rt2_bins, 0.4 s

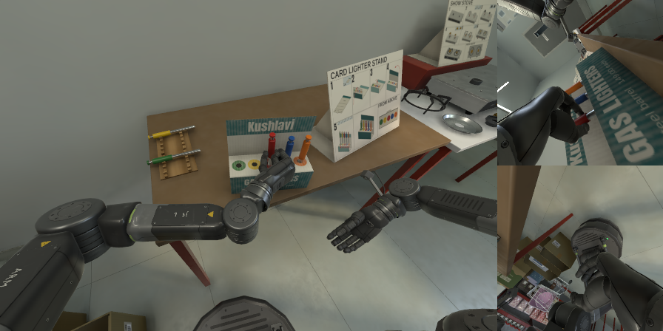R 277 -315 -21, -29 95 8, 4 10 -99, 29, tips 15 25 125, 21 69 126, 4 69 125, -13 69 121, -27 72 109. L 481 -172 126, 100 -9 -4, 8 99 -6, 6, tips 16 -31 124, 16 -60 125, 7 -45 63, -10 -43 56, -22 -42 51. Base. Camera 137 -21 491, 64 -16 -75, -21 -98 3

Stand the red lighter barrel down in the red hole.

0 128 128 128 128 128 128 176 128 128 128 128 128 128 128 128 128 128 128 128 128 128 128 128 127 119 131 126 128 255 128 128 128 128 128 128 128 128 128 128 128 128 128 128 128 128 128 128
